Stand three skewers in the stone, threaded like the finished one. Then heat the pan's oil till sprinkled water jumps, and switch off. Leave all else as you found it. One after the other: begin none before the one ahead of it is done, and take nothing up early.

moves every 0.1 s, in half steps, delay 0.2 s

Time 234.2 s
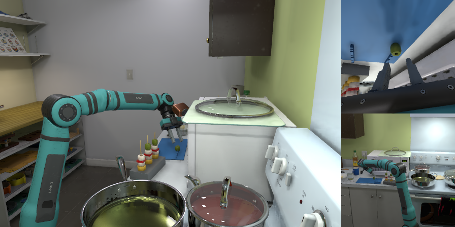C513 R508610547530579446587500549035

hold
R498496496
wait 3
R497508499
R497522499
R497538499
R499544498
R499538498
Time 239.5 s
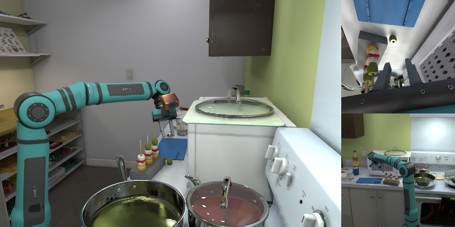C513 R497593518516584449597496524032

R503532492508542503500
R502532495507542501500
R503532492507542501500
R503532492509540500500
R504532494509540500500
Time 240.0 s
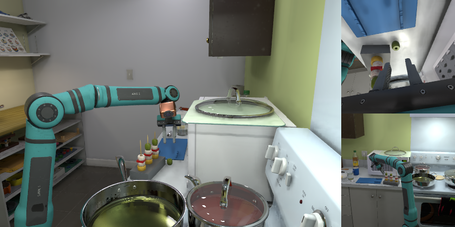C513 R498601517499587451600497492032

R504532494507540501500
R503530497507538501500
R502526495507534501500
R500518496505526502500
R500512496503518501500
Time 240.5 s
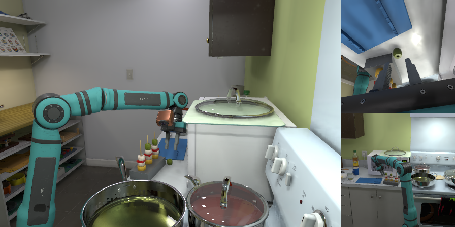C513 R499609516483590460591499459032

hold
R499500498
hold
hold
R498508495
R496520491
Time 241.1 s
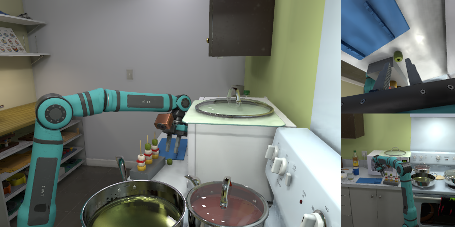C513 R499611516480591463588500452032

R492534486
R492540486
R492538486
R493530490
R494522492
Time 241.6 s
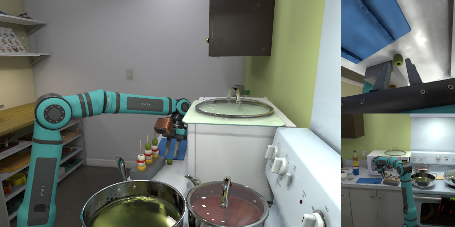C513 R498617514480591463588500452032

R495516493
R496508495
hold
hold
hold
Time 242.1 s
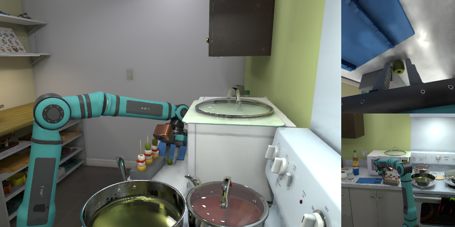C513 R498622512480591463588500452032

R497498499502500499490
hold
hold
R498496496500500500500
hold
hold
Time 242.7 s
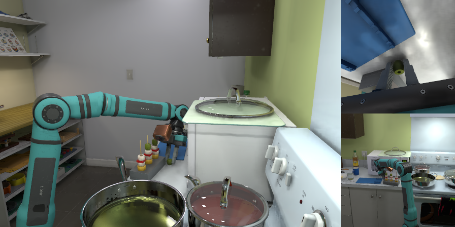C513 R498622513480591463588500452024

hold
R499484503500500500497
R500470504
R503444507
R503424507500498500500
R499410503500490500500
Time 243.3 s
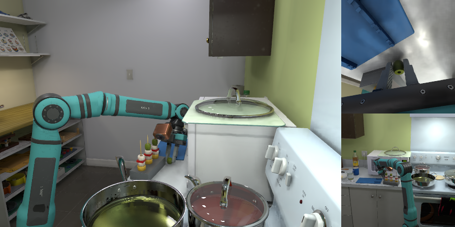C513 R498619513480591463588500452024

R492408492500478500500
R483412481500468500500
R477418473500460500500
R475424467500456500500
R475426467500454500500
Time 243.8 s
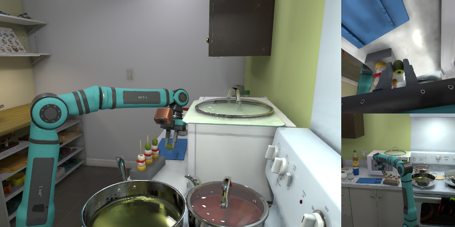C513 R497600512485591461594500465024

R475426467499456498500
R475428469499456498500
R474434470499456498500
R475438467500454500500
R473446468500454500500
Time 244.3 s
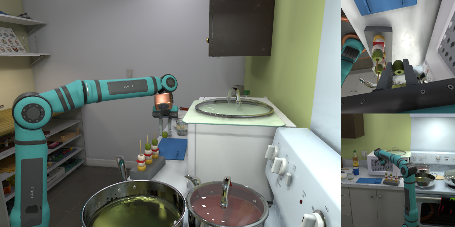C513 R492584506500591458600500499024

R475454469500456500500
R474464470499456498500
R474472472499456498500
R474478470501456497500
R474486472502456499500
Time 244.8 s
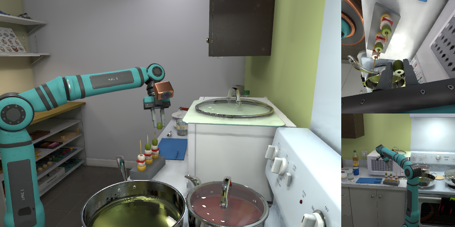C513 R487574499514591460594500534024

R474494472500456500500
R473498473500454500500
R473502473499454498500
R473502473502456499500
R473502473502456499500
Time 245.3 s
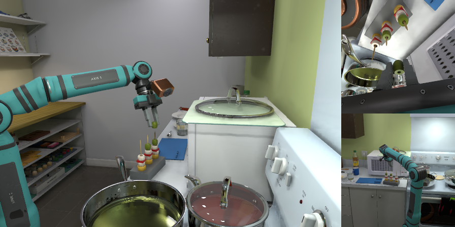C513 R481572493527591468576500564024

R469502470500460500500
R460504463499468498500
R451504454499480498500
R454504455502490499500
R463504466
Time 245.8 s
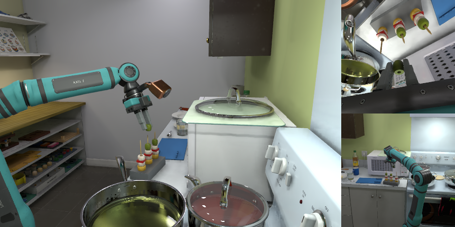C513 R474573486536591477553500585024

R478502481
hold
hold
hold
hold
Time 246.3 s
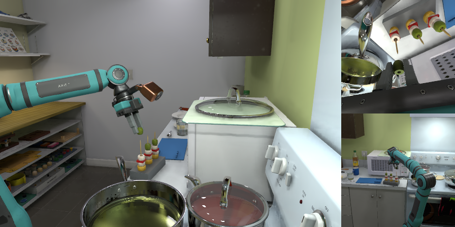C513 R469574480536591479551500586024

hold
R498498501
hold
R499498503
hold
R496498502
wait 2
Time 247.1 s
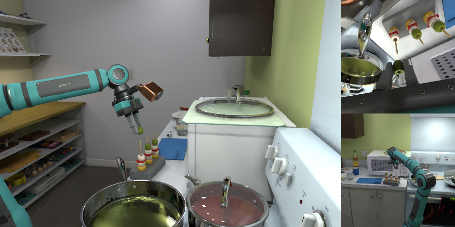C513 R469574481536591479551500586024

R497508499
R498518501
R498528501
R496528502
R496526502
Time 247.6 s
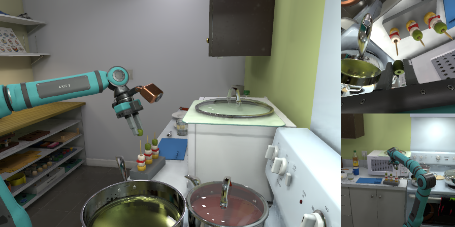C513 R468577481536591479551500586024

R496524502
R498524501
R499528498
R499540498
R499556498
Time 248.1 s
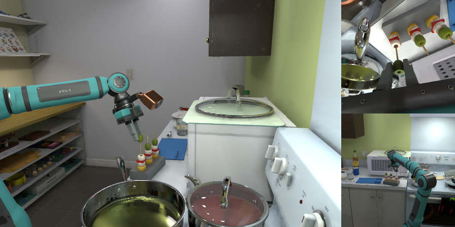C513 R468583481536591479551500586024

R497562499
R497558499
R498544501
R498530501
hold
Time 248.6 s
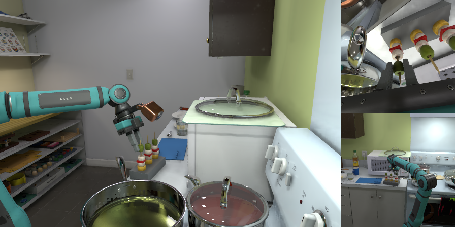C513 R468595481536591479551500586023

R497506499
hold
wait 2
R498502501
hold
R498504501
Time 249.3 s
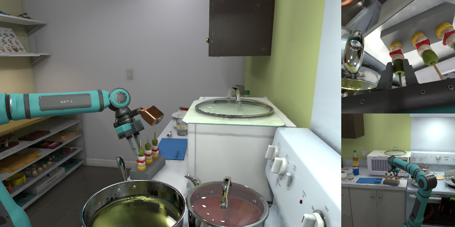C513 R468597481536591479551500586023

R497502499
hold
hold
hold
R498498501500500500521
hold
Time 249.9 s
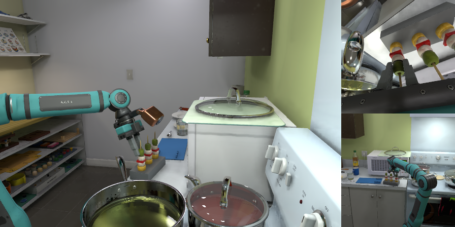C513 R468598481536591479551500586023

hold
R497498499
R497492499
R497480499
R497458499
R497432499
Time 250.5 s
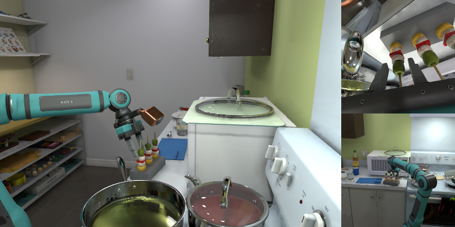C513 R469598481536591479551500586044

R499408498
R499390494499498498500
R507396471498496495500
R518420431494494487500
R528450396492492482500
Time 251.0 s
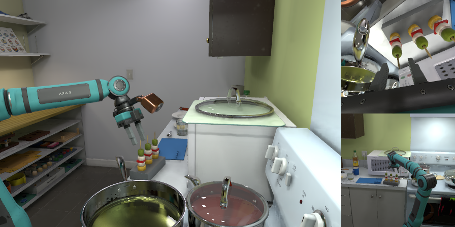C513 R469580480537591479551499586044

R533466378490490478500
R534474374489488476500
R535476373489488476500
R535476373487488475500
R535474373487488475500
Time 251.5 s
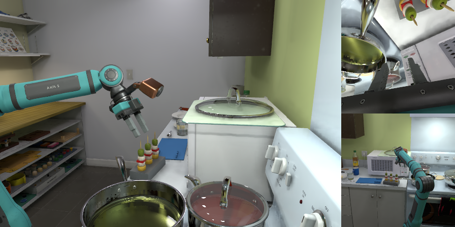C513 R476570457550583478544498590044

R536476375488490477500
R538476374489490476500
R549480378490490478500
R562482383490488478500
R577486392491488480500
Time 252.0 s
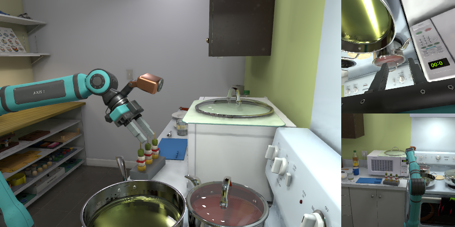C513 R483565432564573477536498593044

R590492403493490484500
R601496418494492485500
R612502433495492489500
R618504445497492493500
R622508459498492495500
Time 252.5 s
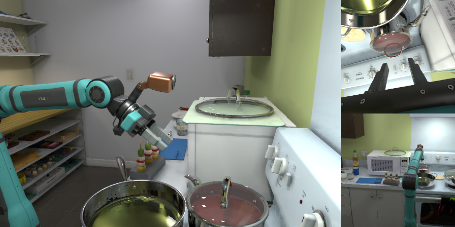C513 R504562407576561479527499596044

R623510467498494496500
R625510471498494496500
R621510472498494496500
R613508474498494496500
R591508479
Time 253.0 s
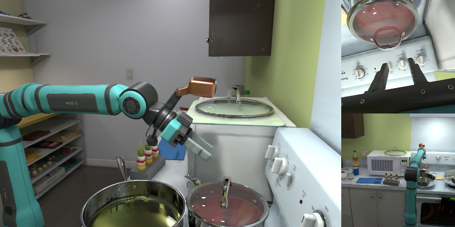C513 R532565398579559483521500598044

R563502485
R536500493501498497500
hold
hold
hold
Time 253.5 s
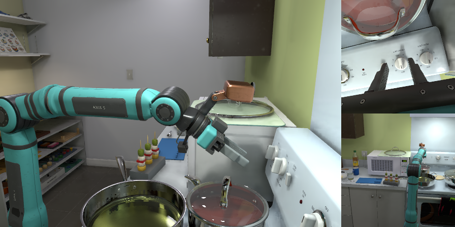C513 R549567394580558485519499598044

hold
hold
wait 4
R507498501500500500488
R519500498
R537502495
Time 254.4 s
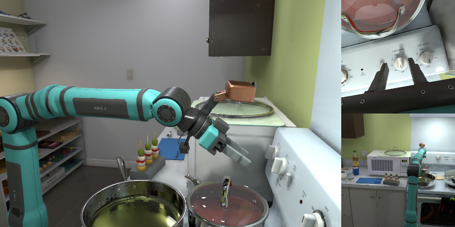C513 R549567394581557485518499598043

R549506491
R555506491
R553504492
R545504493
R534502494
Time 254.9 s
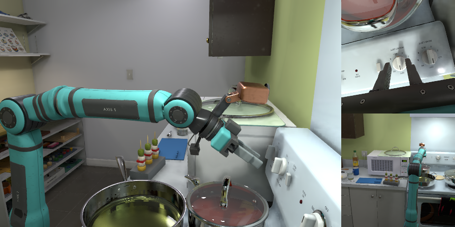C513 R558568393580558485518499598032

R524500496
R519498498
R511500500
hold
R498496501
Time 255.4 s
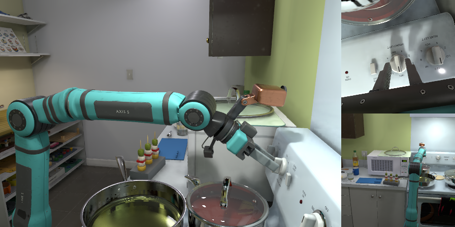C513 R566569391580558485518499598032

hold
hold
R499498503499500498468
hold
hold
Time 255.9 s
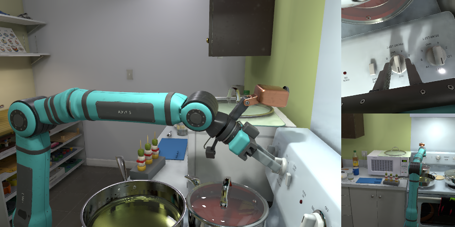C513 R566569391581557485518499598032

hold
hold
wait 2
R496496502503500501500
R497496503508502499500
R497496503519504498500
